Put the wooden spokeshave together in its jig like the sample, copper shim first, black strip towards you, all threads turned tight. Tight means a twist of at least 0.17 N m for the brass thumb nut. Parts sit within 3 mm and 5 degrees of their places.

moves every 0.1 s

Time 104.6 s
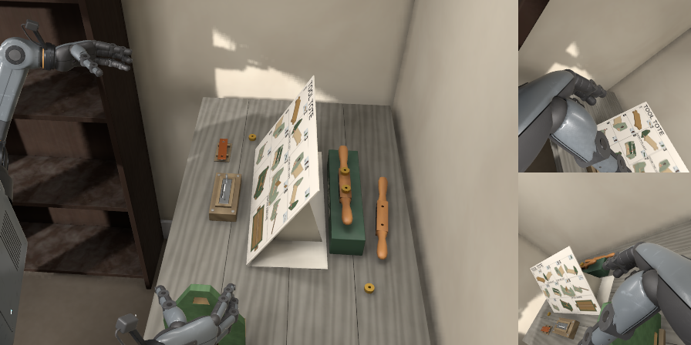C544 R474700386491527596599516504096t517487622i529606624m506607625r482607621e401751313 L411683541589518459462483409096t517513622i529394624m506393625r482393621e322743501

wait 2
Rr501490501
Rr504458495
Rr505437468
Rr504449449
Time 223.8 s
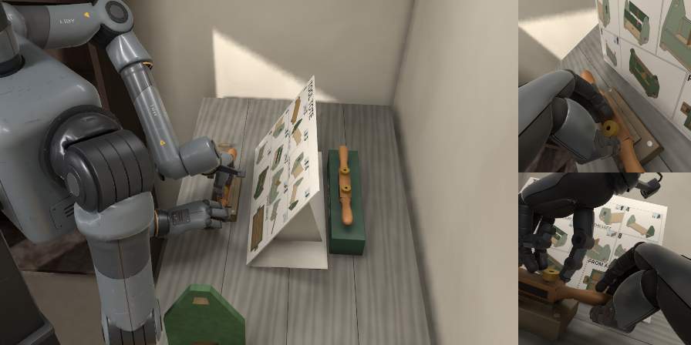C544 R476750476553572545582444492020t517528624i525563625m506566625r487541565e448702375 L479745497499600500479500402031t517477624i526430625m506430624r487460567e418647523

L500502499500503500500i500505500m500505500
L500503500500505500500t500495500m500505500
L500502500500506500500t500496500i500505500m500505500
L500501500500507500500t500496500i500505500m500505500
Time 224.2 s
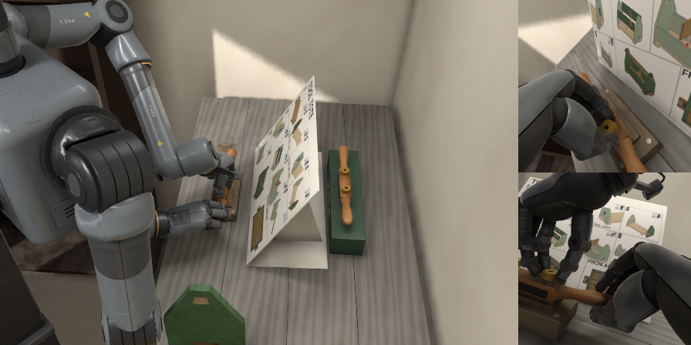C544 R476750476553572545583444492020t517528624i525563625m506566625r487541565e448702375 L479746497499600500472500404019t517472624i525436625m506436625r487460567e418647524

L500501500500508500500t500498500i500501500m500501500e499494503
L500501500500512500500t501488497i500504499m500504498r500500498
L500500500500519500500t502478492i499509497m500508496r500500497
L500500501499529499500t503475490i499512496m500510495r500500497e492483511
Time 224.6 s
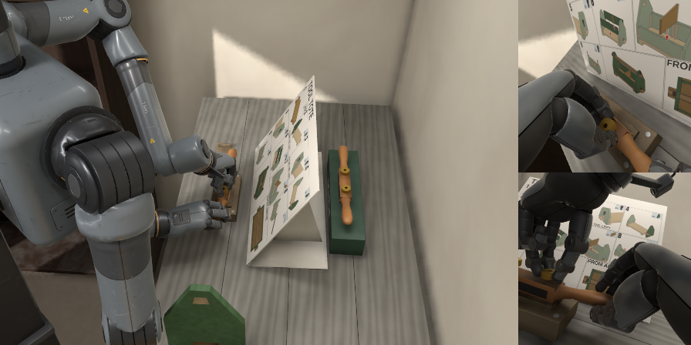C544 R476750476553572545583444491020t517528624i525563625m506566625r487541565e448702375 L479747497499600501451500413013t517467623i525437624m506438624r487460564e417644525

L500500500499541499500t502478491r500500497
L500500500499550500500t502477491i499514495m500512495r500500497
L501500500499554500500t502478492r500500497e475486518
L501499499499554500500m500511496r500500497
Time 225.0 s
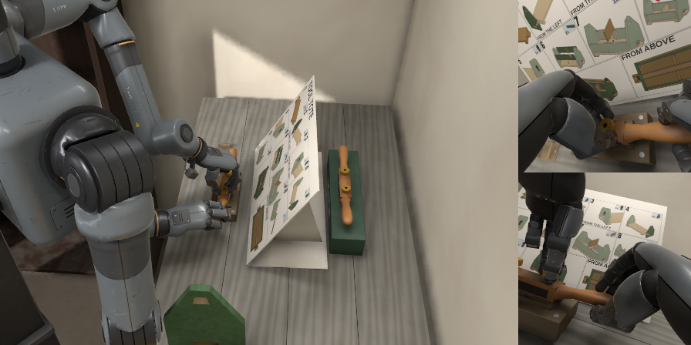C544 R476750476553572545582444492020t517528624i525563625m506566625r487541565e448702375 L479747497500600501405500468012t517467623i525438624m506439623r487460561e410636532

L500499499499555500500t502479492i499511496m500510496r500500497
L500500498498555500500t502481494i499510497m500509497
L500500498498555500500t502483494i499509497m500508497r500499498
L499500499499555500500t502484495i499508497m500507497
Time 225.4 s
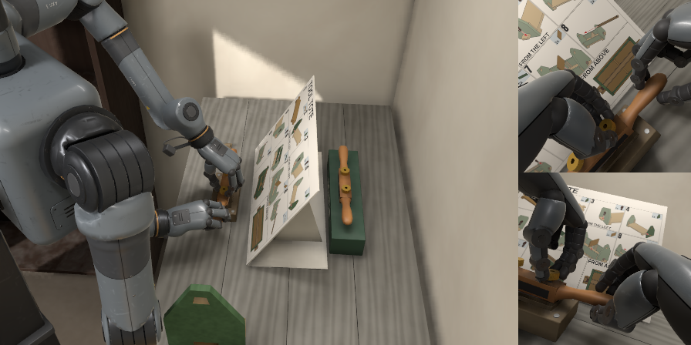C544 R476750476553572545583444492020t517528624i525563625m506566625r487541565e448702375 L479747497500600501411499546013t517468623i525439624m506439624r487459558e401637536

L499500499499555500500t502485496i499507498r500499499e494526497
L499500499499554500500t501486496m500506498r500499499
L500500499499554500500i500506498m500505498r500499499
L500500499499554501500t501487496r500499499
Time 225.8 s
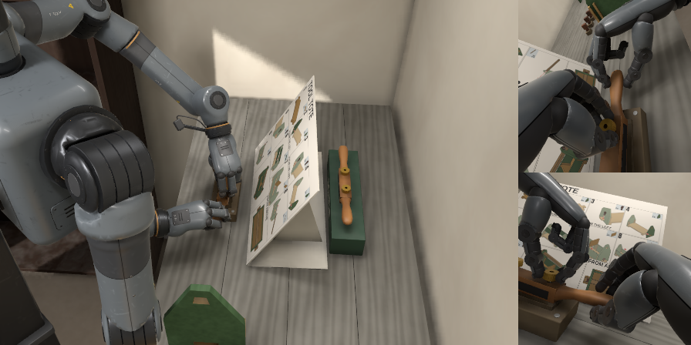C544 R476750476553572545583444492021t517528624i525563625m506566625r487541565e448702375 L478747498500600501472499596013t517468623i525438624m506439624r487458557e404646533

L499500499499554501500t501488496m500505498
L500500499500554501500r500499500
L500500499500554501500t501486496
L500500500500554500500t502483495i499507498m500506497
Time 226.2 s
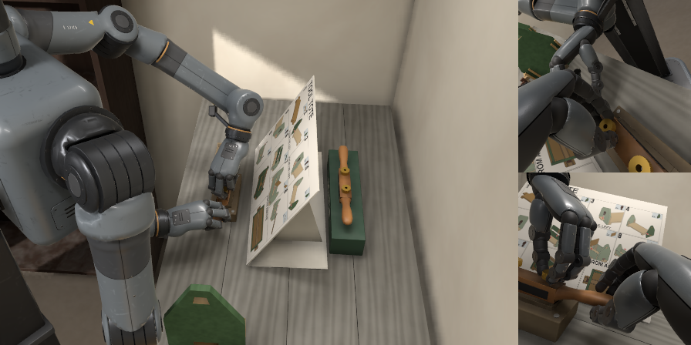C544 R476750476553572545583444492021t517528624i525563625m506566625r487541565e448702375 L478747497500600500549500587013t517469623i525438624m506439624r486457556e421650520

L499500500500554500500t502482494i499508498m500507497
L500500500501554500500
L500500500501554501500i499509497
L500501500501555501500
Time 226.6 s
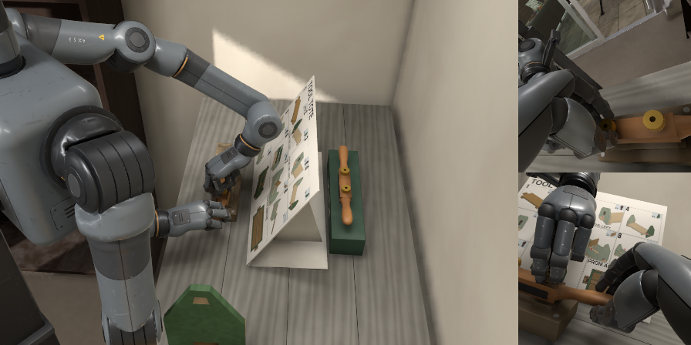C544 R476750476553572545583444491021t517528624i525563625m506566625r487541565e448702375 L478747497500600500597500525013t517468623i525438624m506439624r486457556e432651505

L500501500500554500500t501484495i499508497e512490486
L500500500500545500500
L500500501500525500500
hold
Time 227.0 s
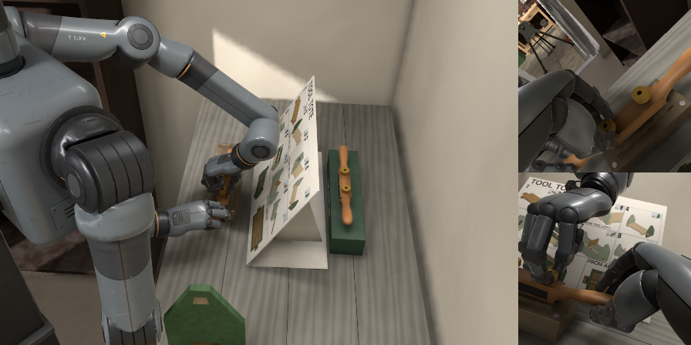C544 R476750476553572545583444491021t517528624i525563625m506566625r487541565e448702375 L479747497500600500596500474013t517468623i525438624m506439624r486457556e436646501

hold
Lt501486496i499507498m500506498
Lt500494498i500503499m500502499
L499499500501497500500t500501500i500499500m500499500
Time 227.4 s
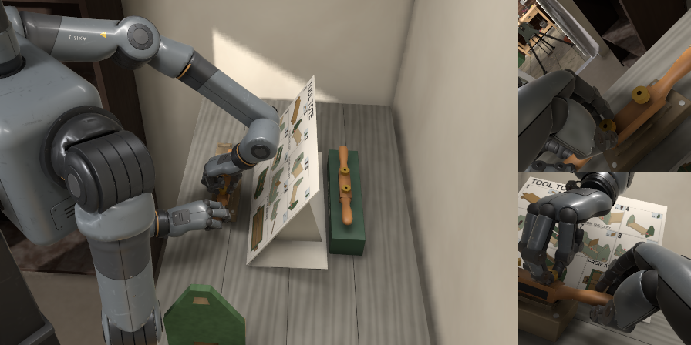C544 R476750476553572545583444491021t517528624i525563625m506566625r487541565e448702375 L479747497500600500597500474014t516469623i525438624m506439624r486457556e436646501

L499498500501494500500t500501500m500499500
L500497500500489500500t500501500i500498500m500498500
L500497500500482500500t500501500i500497500m500498500
L500498500500472500500t500504500i500495500m500495500
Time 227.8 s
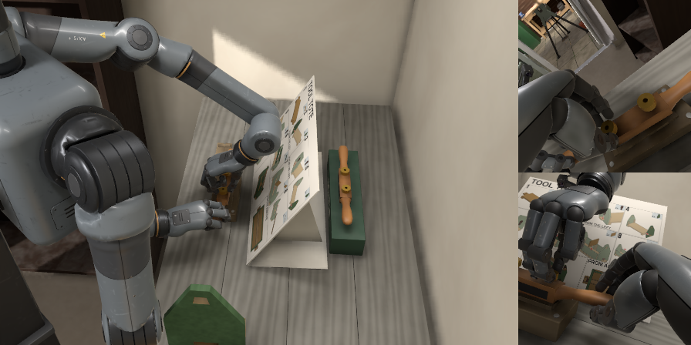C544 R476750476553572545583444492021t517528624i525563625m506566625r487541565e448702375 L479746497499600501600501495019t516472623i525435624m506436624r486457556e435648502

L499499499500462499500t501506500i501494500m500494500r500501504
L499500500500453499500t501506500m500495500r500501505
L499500500500447500500t500503500m500497500r500501505
L499500500500444500500r500501505
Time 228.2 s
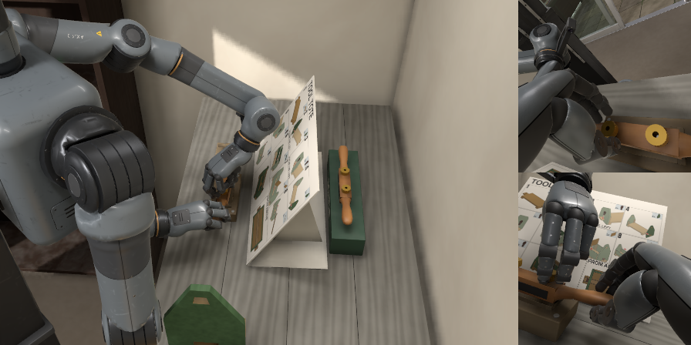C544 R476750476553572545583444492021t517528624i525563625m506566625r487541565e448702375 L478746497499600501579500562031t517477623i526430624m506430624r487458562e429652509

L499500499499444500500r500501505
L500500499499444499500r500501504
L500499499500444499500
L500499499500444499500
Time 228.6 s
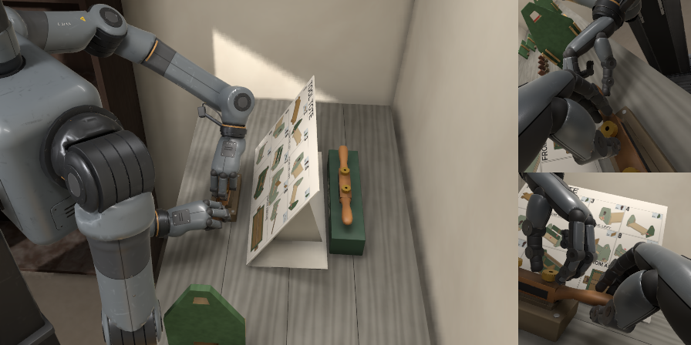C544 R476750476553572545583444492021t517528624i525563625m506566625r487541565e448702375 L478746497499600501508499600031t517478623i526430624m506430624r487459566e414652524

L500499499500444499500
L501499499500444499500
L501499498500444499500
L500500498500446499500
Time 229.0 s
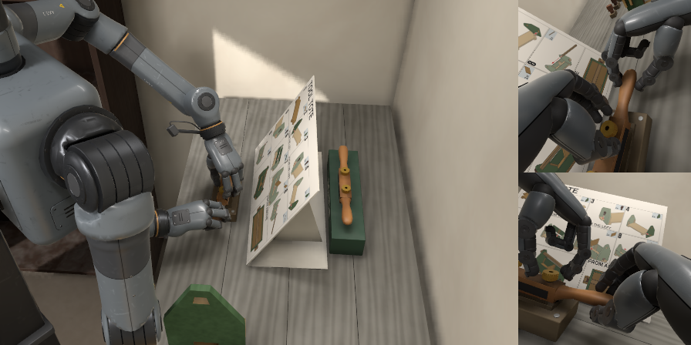C544 R476750476553572545583444492021t517528624i525563625m506566625r487541565e448702375 L479746497499600501432499573031t517477623i526430624m506430624r487459566e397648535

L501499497500449499500
L501499496499451499500
L502499497499452499500e554445480
Re500500500 L501499502501451500500e551459473
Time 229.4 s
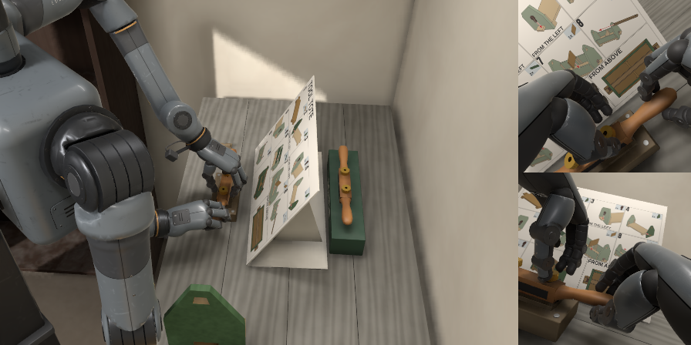C544 R476750476553572545583444491021t517528624i525563625m506566625r487541565e448702375 L480745496500600498400501510031t517477623i526430624m506430624r487459566e409629533

Re500501500 L499500505502449501500e534484478
L498501504502448501500e511511492
L497502501502446501500e494539502
L497502499502445501500e490552501
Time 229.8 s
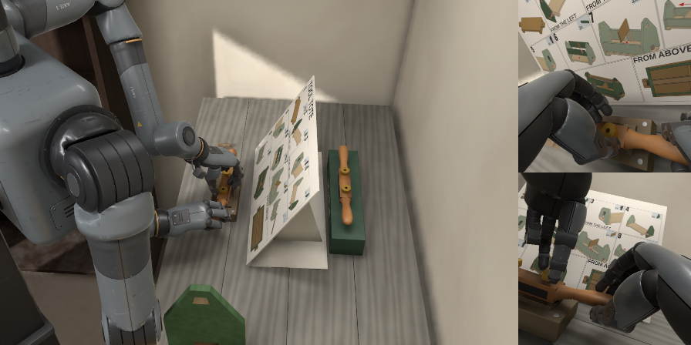C544 R476750476553572545582444492021t517528624i525563625m506566625r487541565e448702375 L479745497501600500423500436031t516477623i526430624m506430624r487459566e416632529

L498502499501444501500
L500500499501445501500e511537482
L501500498501445501500
L501500498501453500500
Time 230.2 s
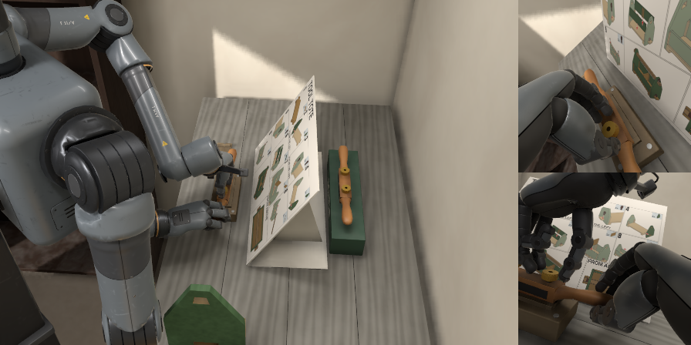C544 R476750476553572545583444492021t517528624i525563625m506566625r487541565e448702375 L479745497500600500493500400031t516477623i526430624m506430624r487459566e418649523

L500500498500474500500e506515488
L500500499500492500500
L500500500500499500500
L500500499
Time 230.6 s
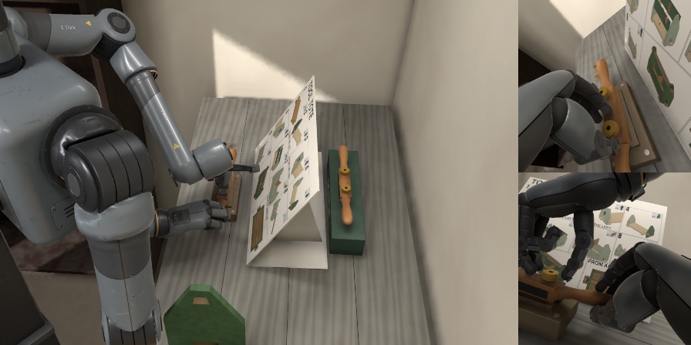C544 R476750476553572545583444492020t517528624i525563625m506566625r487541565e448702375 L479746497500600500508500400031t516477623i526430624m506430624r487459566e419653520

L501500499500501500500t500496500i500503500m500504500
L501502500500503500500t500495500i499509500
L500503501500505500500t500495500m500504500
L500502501500506500500t500496500i500504500m500504500
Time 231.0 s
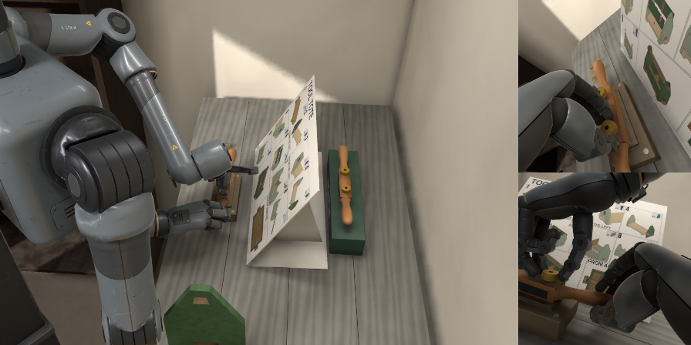C544 R476750476553572545583444492020t517528624i525563625m506566625r487541565e448702375 L479746497500600500503500400020t517473623i525438624m506434624r487459566e419653520

L500501500500507500500t500496500i500502500m500504500
L500501500500508500500t500501500i500499500m500501500
L500501500500512500500t501490497i500505498m500503498r500500499
L500501500499519500500t502480494i499510497m500507497r500500497e497488508
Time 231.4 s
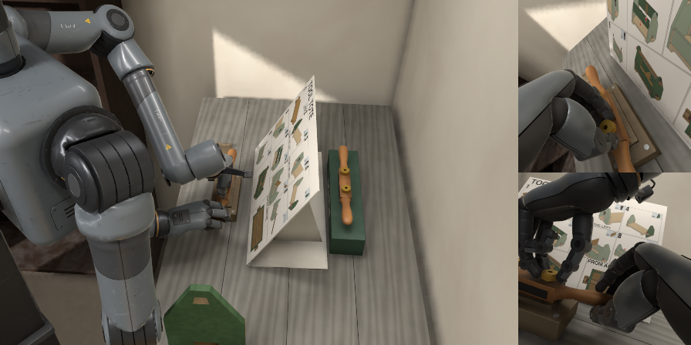C544 R476750476553572545583444492021t517528624i525563625m506566625r487541565e448702375 L479747497500600501487500401015t517470623i525439624m506438623r487459566e418651522

L499500500499530500500t502484495i499508498m500505498
L500500501499543500500t502483495i499509498m500506498r500500497e490475517
L500500500499553500500t502480493i499511496m500507497r500500497
L500500500499557500500t502478491i499512495m500508496r500500497e482472519
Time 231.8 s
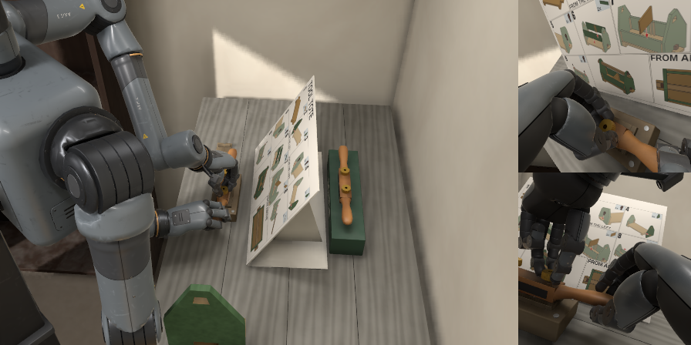C544 R476750476553572545583444492020t517528624i525563625m506566625r487541565e448702375 L479747497499600501429500430013t517468623i525439624m506439623r487459562e414642528

L499500499499558500500t502476491i499513495m500509496r500500497e474480520
L500500499499559500500t503473489i499515494m500511495r500500497
L500500499498558499500t503472489i499516494m500512495
L500499499498558499500t503474490i499515495m500511496r500499498
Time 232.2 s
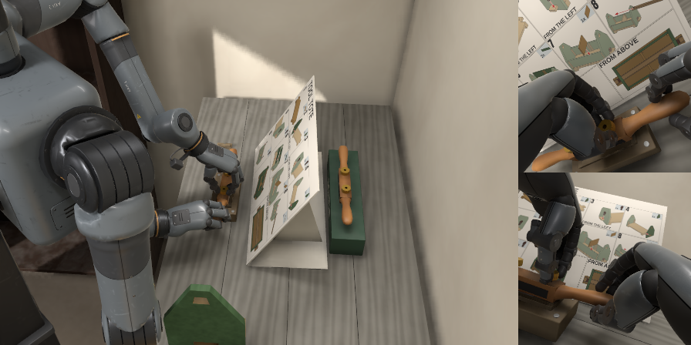C544 R476750476553572545582444492020t517528624i525563625m506566625r487541565e448702375 L479747497500600501400500507012t516468623i525440624m506439623r487459559e404635535

L500500499499559500500t503475490i499513495m500510496
L499500500499559500500t503478492i499511496m500509497r500499499
L499500500499559500500t503481493i499510496m500507497r500499499e500524495
L500501500499558500500t502483494i499509497m500506497r500499499
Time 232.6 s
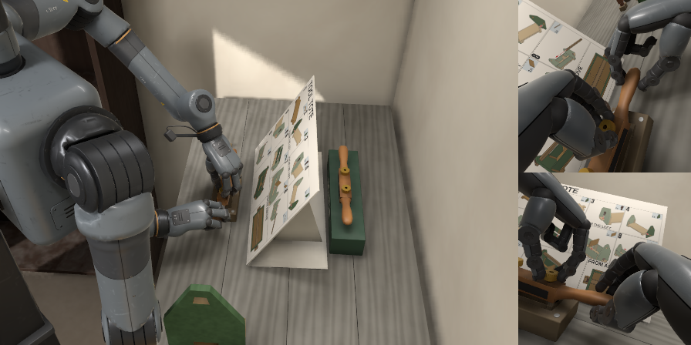C544 R476750476553572545583444492021t517528624i525563625m506566625r487541565e448702375 L478747497500600501441499581013t517469623i525440624m506439623r487458557e400642535

L500501500499558501500t502484495i499508497
L500500500499558501500t501485495m500505498
L501500500500558501500t501483495i499509497m500506498
L500500500500558500500t502482494i499510497
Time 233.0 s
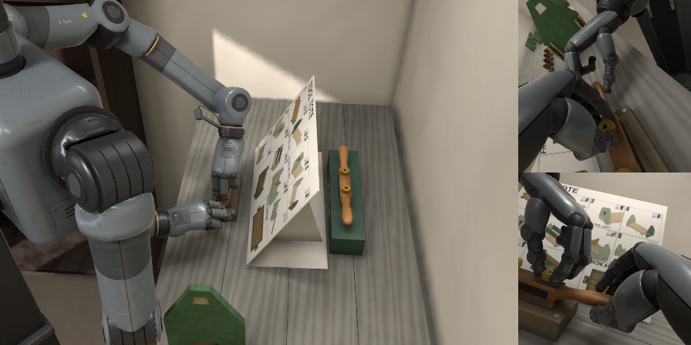C544 R476750476553572545583444492021t517528624i525563625m506566625r487541565e448702375 L478747497500600500522499598013t517469623i525440624m506439623r486457557e415648525

L500501500500558500500t502481494i499511497m500507498
L500501500500558501500
L501500499500559501500m500507497
L501501499500559500500t502483494i499509496
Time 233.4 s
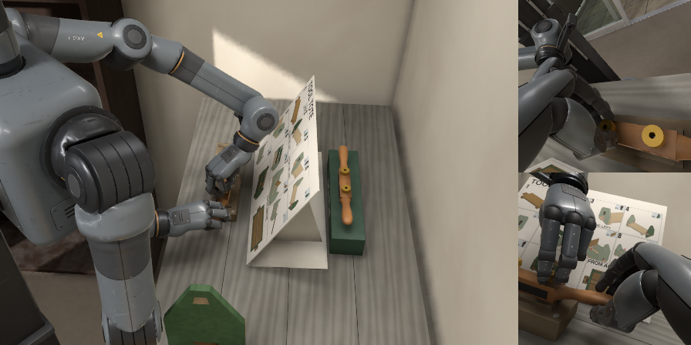C544 R476750476553572545583444491021t517528624i525563625m506566625r487541565e448702375 L478747497500600499588500547013t517469623i525440625m506439623r486457557e430651508

L501501500500558500500t501484495i499509497m500505498e516495475
L500501500501558500500t501485495i499508497e512491485
L500501499501549500500t501483495i499509497
L500501499500527500500t501484495
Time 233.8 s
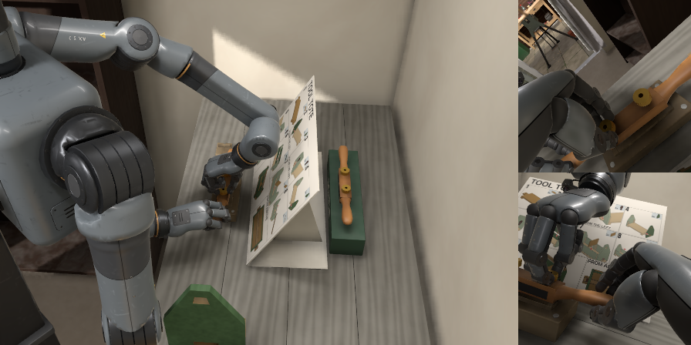C544 R476750476553572545583444491021t517528624i525563625m506566625r487541565e448702375 L479747497500600500597500474013t517469623i525440624m506439623r486457557e436647502

L500501500500508501500
hold
hold
L499500500t501490498i500505499m500503499
Lt500498500i500501500m500501500
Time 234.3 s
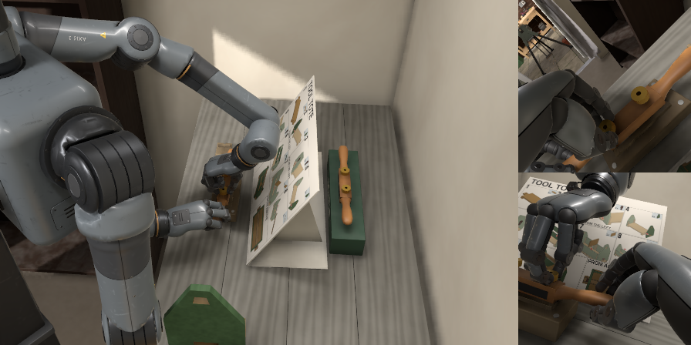C544 R476750476553572545583444492021t517528624i525563625m506566625r487541565e448702375 L479747497499600500596501472014t517470623i525440625m506439624r486457557e436647501

L500499500500497500500t500501500i500499500m500499500
L500498500500494500500t500501500i500498500m500498500
L500497500500489500500t500501500i500498500m500498500
L500497500500483499500t500502500i500497500m500497500
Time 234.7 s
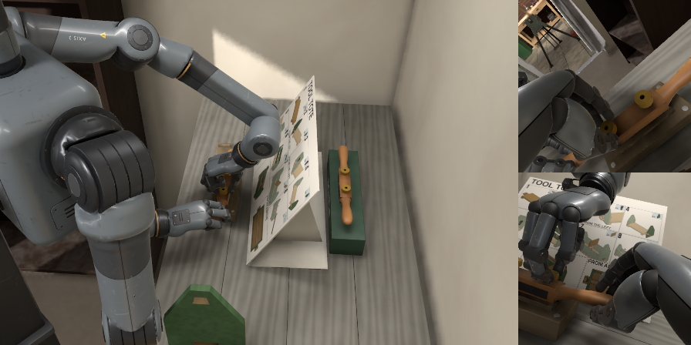C544 R476750476553572545583444492021t517528624i525563625m506566625r487541565e448702375 L479746497499600500599501484018t516472624i525438625m506437624r486457557e436647501

L499498500500472499500t500506499i501492500m500494500r500501503
L499500499500462500500t500505500m500494501r500502506
L500500500500453500500r500502507
L499500500500449500500m500498500r500501506
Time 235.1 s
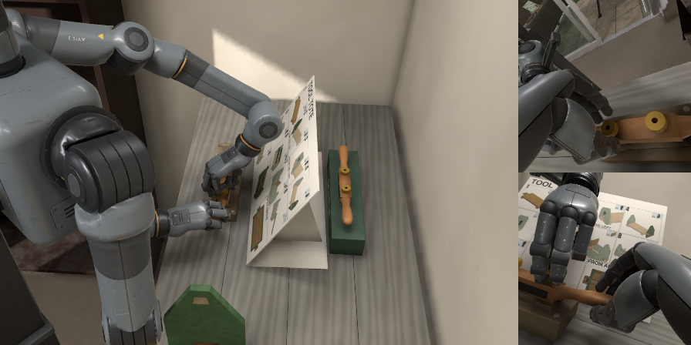C544 R476750476553572545583444492021t517528624i525563625m506566625r487541565e448702375 L479746497500600500591500542030t516477623i526430625m506431625r487460563e432652505

L499500500500447500500m500499500r500500504
L499500499500446500500m500499500
L500499499500446499500
L500499499500446499500r500500501
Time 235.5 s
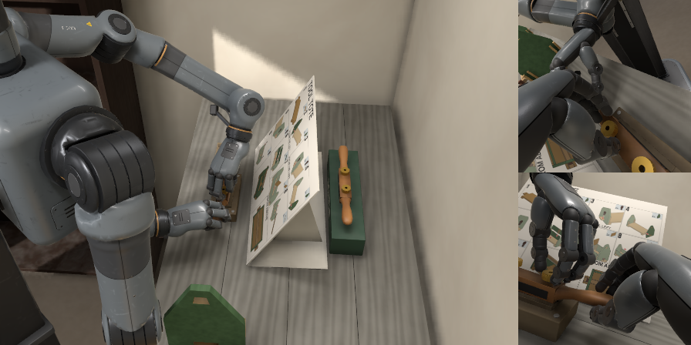C544 R476750476553572545583444492021t517528624i525563625m506566625r487541565e448702375 L478746497499600501533499594031t516477624i526430625m506430624r487459566e420653519

L500500499500446499500
L500500499499446499500
L500499499500446499500
L500499498500446499500e465485521
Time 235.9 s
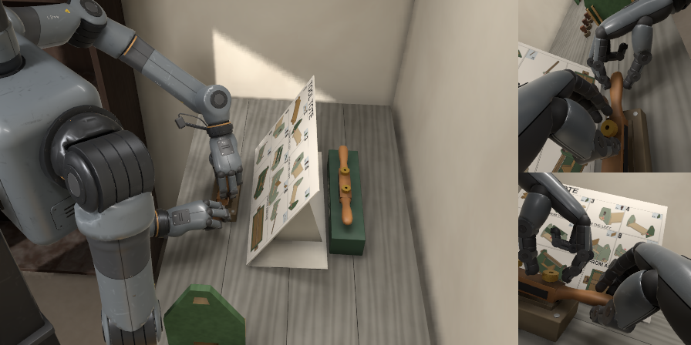C544 R476750476553572545583444492021t517528624i525563625m506566625r487541565e448702375 L479746497499600501455499589031t516477624i526430625m506430624r487460567e401651532

L500499498500446499500
L501499498500446499500
L502499496500446499500
L502499496500448499500e555442482
